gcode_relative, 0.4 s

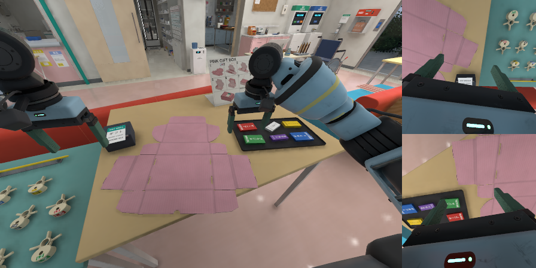R 552 -229 963, 0 0 -100, 0 100 0, 110. L 510 258 1002, 0 0 -100, 0 100 0, 110. Base. Head -9 41. Camera 218 -13 1252, 74 -12 -66, -16 -99 0

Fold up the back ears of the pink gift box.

M100 (base) -11.9 49.5 -5.0
